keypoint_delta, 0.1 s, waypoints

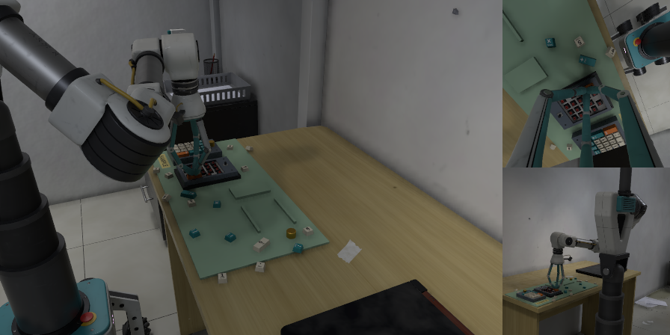R -151 484 902, 1 100 0, -80 1 60, 0, tips 0 -5 199, 5 3 199, -5 3 199. Base. Camera 528, -1 47 88, 100 2 0

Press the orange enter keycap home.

R499522501502501496495501502t500505499i492495499m506496498 B500499500
